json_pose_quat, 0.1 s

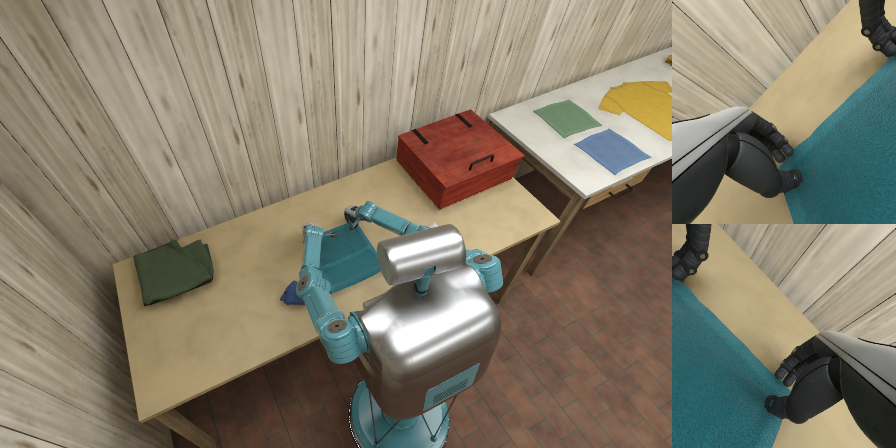R 694 -105 826, 5 1 -100, 100 8 5, 25, tips 16 28 124, 21 68 125, 4 68 125. L 694 97 826, 5 0 -100, -100 6 -5, 21, tips 16 -31 124, 21 -66 125, 4 -68 125. Base. Camera -349 408 2299, 57 -24 -78, -43 -90 -4
{"right": {"position": [0.694, -0.105, 0.826], "rotation": [0.016, 0.679, 0.734, 0.019], "gripper": 0.025, "thumb": [0.016, 0.028, 0.124], "index": [0.021, 0.068, 0.125], "middle": [0.004, 0.068, 0.125]}, "left": {"position": [0.694, 0.097, 0.826], "rotation": [0.020, -0.685, 0.728, -0.019], "gripper": 0.021, "thumb": [0.016, -0.031, 0.124], "index": [0.021, -0.066, 0.125], "middle": [0.004, -0.068, 0.125]}, "base": [0.000, 0.000, 0.000]}

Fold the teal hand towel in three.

{"right": {"position": [0.696, -0.105, 0.821], "rotation": [0.017, 0.679, 0.734, 0.019], "gripper": 0.023, "index": [0.021, 0.067, 0.125]}, "left": {"position": [0.695, 0.098, 0.822], "rotation": [0.019, -0.684, 0.729, -0.022], "gripper": 0.027, "thumb": [0.015, -0.026, 0.124], "index": [0.021, -0.068, 0.126], "middle": [0.004, -0.068, 0.126]}}
